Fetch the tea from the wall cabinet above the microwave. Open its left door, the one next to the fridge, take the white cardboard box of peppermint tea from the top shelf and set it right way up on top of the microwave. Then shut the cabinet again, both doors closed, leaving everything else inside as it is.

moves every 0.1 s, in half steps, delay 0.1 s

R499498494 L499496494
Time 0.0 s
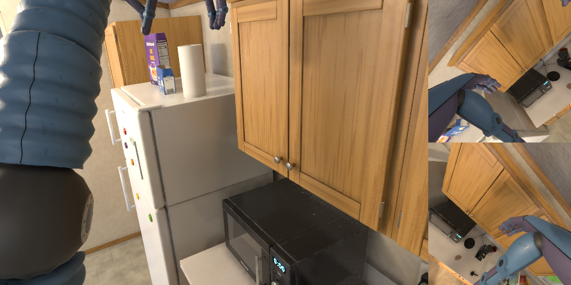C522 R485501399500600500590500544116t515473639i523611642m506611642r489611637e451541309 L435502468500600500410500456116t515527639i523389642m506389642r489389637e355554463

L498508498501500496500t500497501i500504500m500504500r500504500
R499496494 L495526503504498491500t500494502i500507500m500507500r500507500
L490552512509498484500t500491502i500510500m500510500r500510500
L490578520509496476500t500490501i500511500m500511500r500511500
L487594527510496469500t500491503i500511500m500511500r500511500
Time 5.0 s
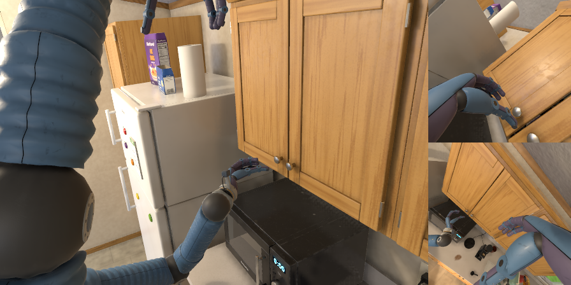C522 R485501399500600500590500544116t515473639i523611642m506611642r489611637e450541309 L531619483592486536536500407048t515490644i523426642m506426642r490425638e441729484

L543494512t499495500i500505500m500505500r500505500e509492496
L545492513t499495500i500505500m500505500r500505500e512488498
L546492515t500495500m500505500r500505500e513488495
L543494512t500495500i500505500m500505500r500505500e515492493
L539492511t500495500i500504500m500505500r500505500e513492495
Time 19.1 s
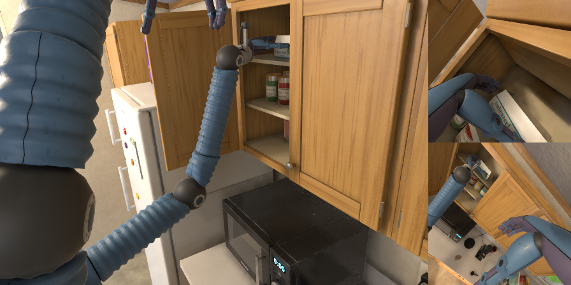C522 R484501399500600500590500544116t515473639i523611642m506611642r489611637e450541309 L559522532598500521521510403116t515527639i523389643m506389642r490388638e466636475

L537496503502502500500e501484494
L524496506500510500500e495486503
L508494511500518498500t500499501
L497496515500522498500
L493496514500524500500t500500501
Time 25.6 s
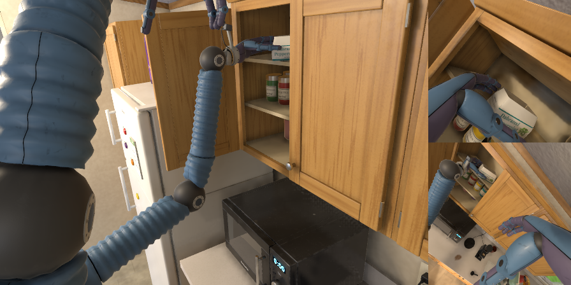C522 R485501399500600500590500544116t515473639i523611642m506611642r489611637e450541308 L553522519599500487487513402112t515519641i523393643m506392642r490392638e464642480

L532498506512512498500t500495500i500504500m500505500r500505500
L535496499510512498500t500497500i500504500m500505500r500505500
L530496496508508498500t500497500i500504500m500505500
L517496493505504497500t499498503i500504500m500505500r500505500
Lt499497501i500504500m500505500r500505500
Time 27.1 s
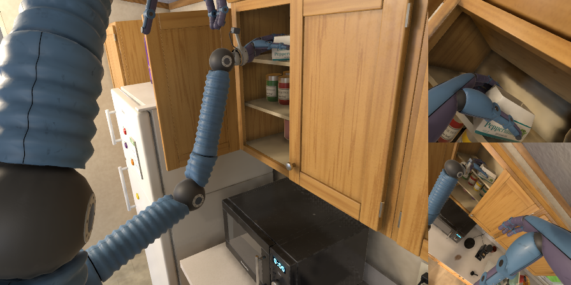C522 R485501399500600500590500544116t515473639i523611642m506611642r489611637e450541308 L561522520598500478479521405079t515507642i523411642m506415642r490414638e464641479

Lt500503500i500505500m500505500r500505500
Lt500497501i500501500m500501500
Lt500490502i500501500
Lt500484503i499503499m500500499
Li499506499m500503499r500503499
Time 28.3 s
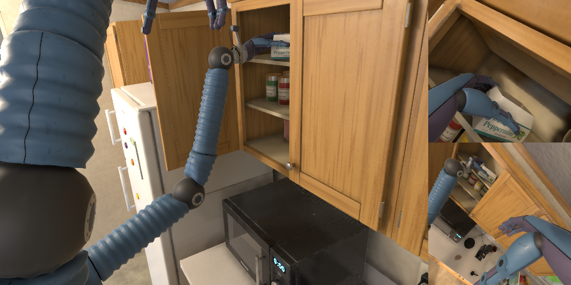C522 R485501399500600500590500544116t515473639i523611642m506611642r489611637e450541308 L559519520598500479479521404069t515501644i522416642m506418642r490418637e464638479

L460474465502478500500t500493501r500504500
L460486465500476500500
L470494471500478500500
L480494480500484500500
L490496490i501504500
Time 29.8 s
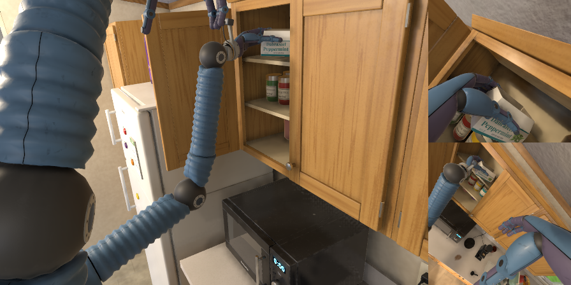C522 R485501399500600500590500544116t515473639i523611642m506611642r489611637e450541309 L550516513600500500500521402068t514502643i523417643m506419643r489418638e465639478

hold
L487492488502496500500e495506507
L471492479502492500500e497508507
L449488467500484498500e497510507
L427488453500476500500e499508504
L413498444500472500500e494514511
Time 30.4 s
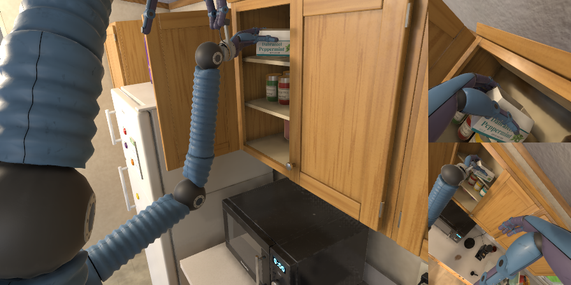C522 R485501399500600500590500544116t515473639i523611642m506611642r489611637e450541308 L542515509600499509509521403068t514502643i523417643m506419643r489418638e465640479

L413516442500472500500
L427544451500476500500
L450570463500484502500
L473592475500490502500
L489602484e492600522
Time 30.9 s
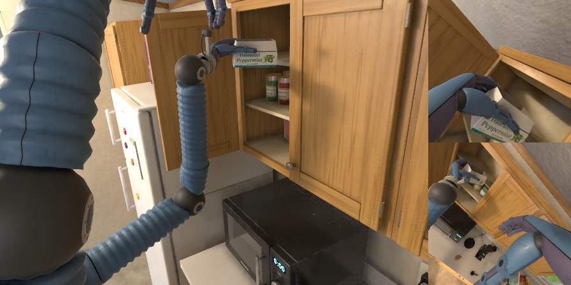C522 R484501399500600500590500544116t515473639i523611642m506611642r489611637e450541309 L523526499596499529529521407068t514502643i523417643m506419643r489418638e464655483

L497604486500498500500e489606518
L498604488e488604513
L497604486e485604509
L497600486e478600511
L498602488500498502500e475602507
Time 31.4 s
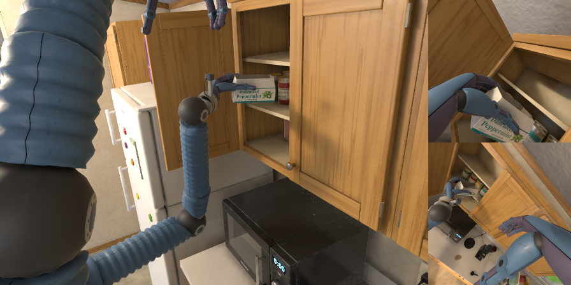C522 R485501399500600500590500544116t515473639i523611642m506611642r489611637e450541309 L522552497595499531530521407068t514502643i523417643m506419643r489418638e461676486

L500602490e476602501
L500604488e469602500
L500604488e465602499
L498600490e462598495
L498602490500498500500e460598492
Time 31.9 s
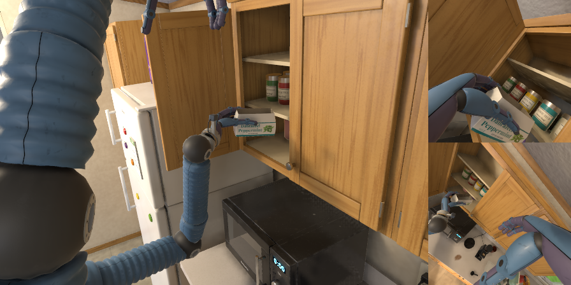C522 R485501399500600500590500544116t515473639i523611642m506611642r489611637e450541309 L522584494595499532531522407068t514502643i523417643m506419643r489418638e452708486

L498600488e455596489
L499600486e451596487
L499602486e444592487
L500604488e442592483
L500602490500498500500t501491501m499504499r501504500e439588481
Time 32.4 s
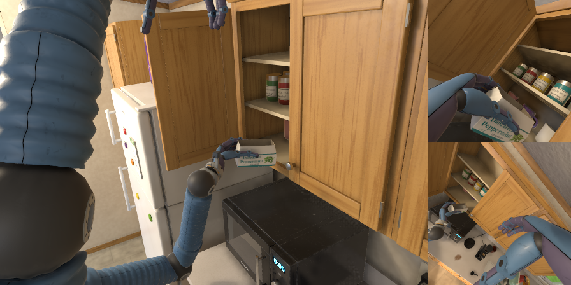C522 R485501399500600500590500544116t515473639i523611642m506611642r489611637e450541309 L522613492595499533532521408068t514502643i523417643m506419643r489418638e439733483

L500602490e436584478
L503602493e434580476
L509600496e434576474
L518600500e436568476
L528596507500502500500e442558477
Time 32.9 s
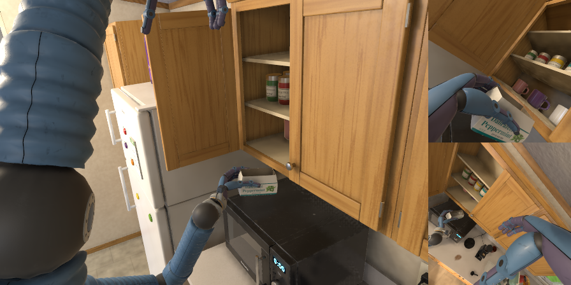C522 R484501399500600500590500544116t515473639i523611642m506611642r489611637e451541309 L523642491594499533533521408069t515502642i523417643m505419643r490418638e421753477

L542588516e451546479
L554578526500504500500e464532483
L564568532500506500500e477520488
L566562534500506500500e488514492
L557554529500504500500e495510493
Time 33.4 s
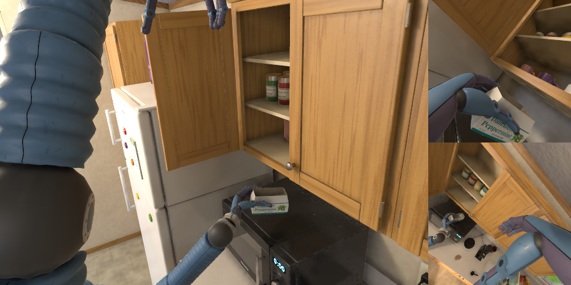C522 R485501399500600500590500544116t515473639i523611642m506611642r489611637e451541309 L537664498595500530529521407069t515502642i523417643m505419643r490418638e413761473

L541544520e493508493
L522534510500502500500
L511526502
L504522499
L502520500
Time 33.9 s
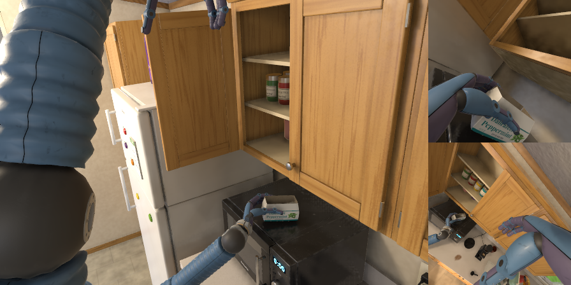C522 R485501399500600500590500544116t515473639i523611642m506611642r489611637e451541308 L546676503596500528527521406069t515502642i523417643m505419643r490418638e411764471

L502514498
hold
hold
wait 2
L497496496t499496501i500503500m500502500r500502500
L495496497t501500500i500500501m500501500r500501500
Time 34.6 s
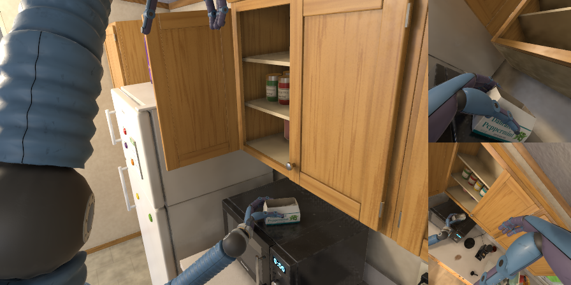C522 R485501399500600500590500544116t515473639i523611642m506611642r489611637e451541308 L546679503596500528528521406069t516502643i523416643m505419643r490418638e410765470

L493496497t500501500i500499500m500499500r500499500
L493496497
L493496495t499500500i500499500m500499500r500499500
L491494496t499501500i500499500m500499500r500498500e493500507
L478492494t499504499i500495500m500494500r500494500e484500509
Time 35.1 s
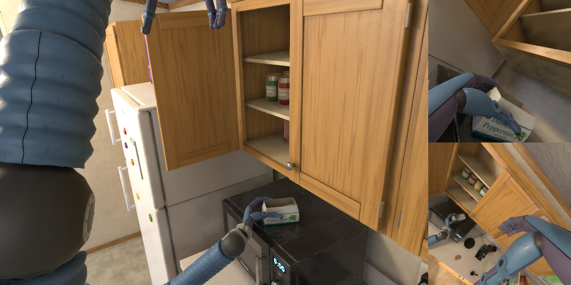C522 R485501399500600500590500544116t515473639i523611642m506611642r489611637e451541309 L545679503596500528528521406074t516504642i523414643m506417643r490416638e409765470

L460490492t499509501i500491499m500489499r500489499e471504510
L433484489t499510499i500489499m500487499r500488499e453508511
L414482487t499511498i500490499m500488499r500488499e440512514
L403474485501502494500t500511498i500491500m500490500r500489500e431514512
L403468485502502489500t500508499i500493500m500492500r500492500e431514510
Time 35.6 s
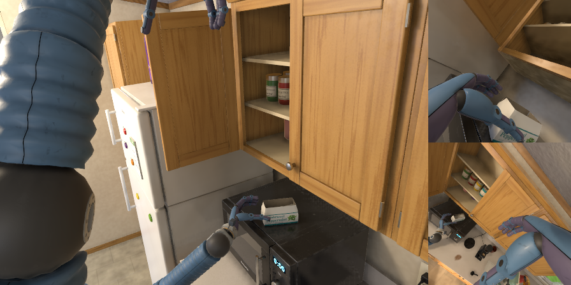C522 R484501399500600500590500544116t515473639i523611642m506611642r489611637e450541309 L526675501596498528527521406103t515518641i523400642m506400642r490399637e396768474

L408458488502504481500t500504499r500495500e433514503
L415452492503506473500e438516496
L416452507506506468500
L414460521507504466500t500501500
L413468536507500466500e438530465
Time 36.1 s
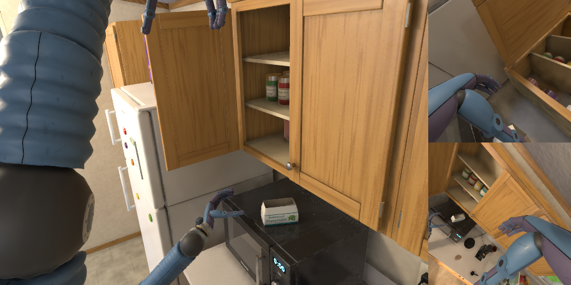C522 R485501399500600500590500544116t515473639i523611642m506611642r489611637e451541309 L502663502594474523528518406111t515522640i523395642m506395642r490394637e379772472

L415474545507498466500e449532459
L418476551509498465500e464534450
L421476552511496465500e484538440
L423474556514492467500e508536435
L426472558514490469500e535536428
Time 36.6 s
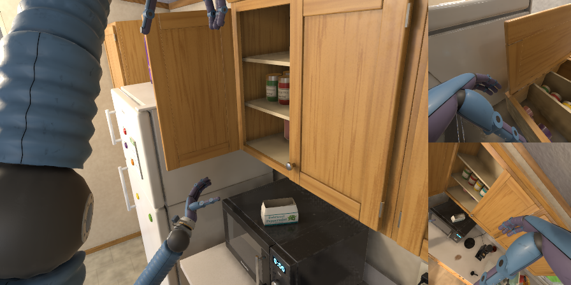C522 R484501399500600500590500544116t515473639i523611642m506611642r489611637e451541309 L482656514583448521534517408112t515522641i523395642m506395642r490394637e370779463

L430470557516490468500e564534424
L437466553517490470500e595526424
L455456540512490479500e605510444
L474440522507494486500e599492474
L487430505503496493500e576482505
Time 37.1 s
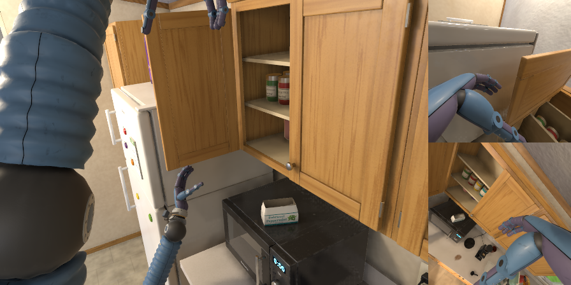C522 R485501399500600500590500544116t515473639i523611642m506611642r489611637e451541309 L466646528567428519546519413112t515522641i523395642m506395642r490394637e386785448

L495428495e554476526
L498436492
L500448492
L501470494
hold
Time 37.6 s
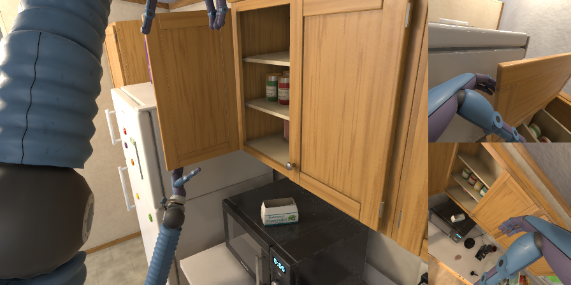C522 R484501399500600500590500544116t515473639i523611642m506611642r489611637e451541309 L465631528565427519547519414112t515522641i523395642m506395642r490394637e397779456

hold
hold
hold
hold
L496496501
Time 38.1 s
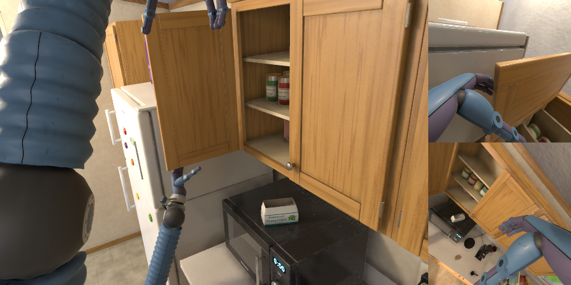C522 R485501399500600500590500544116t515473639i523611642m506611642r489611637e451541308 L465631528565427519547519414112t515522641i523395642m506395642r490394637e397778456

hold
hold
hold
hold
L507494476500504500500
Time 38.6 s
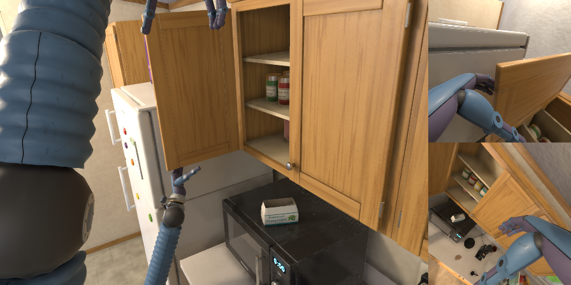C522 R485501399500600500590500544116t515473639i523611642m506611642r489611637e451541309 L465631529565427519547519414112t515522641i523395642m506395642r490394637e397778456

L516494456498508500500e493504497
L522494438498510502500e487504498
L528492423497512505500e487504498
L534492416497514505500e494502499
L538492415497516505500e496500501
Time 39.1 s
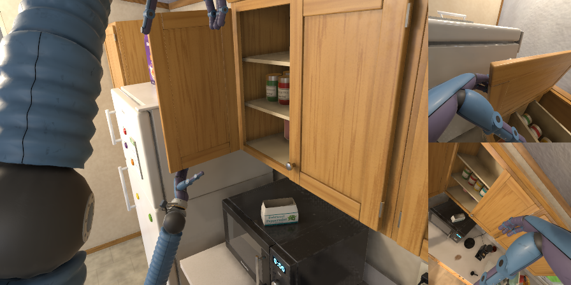C522 R484501399500600500590500544116t515473639i523611642m506611642r489611637e451541309 L472630512568429515538517409112t515522641i523395642m506395642r490394637e395779456

L544492416495516507500e500496508
L549490419496518509500e505490515
L556490424496518511500r500501500e511486522
L561488429494518513500e518480529
L569488435493518516500e527472531
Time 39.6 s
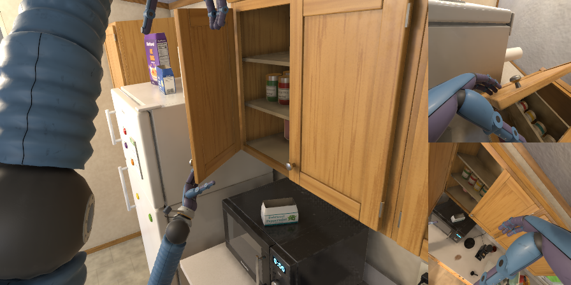C522 R485501399500600500590500544116t515473639i523611642m506611642r489611637e451541309 L485629493575434508524515404112t515522641i523395642m506395642r489394637e398777458

L574488442493516516500e533468534
L577488454493516518500
L577488464494514520500
L575488475496512519500e540460537
L572488484496510519500e538458537
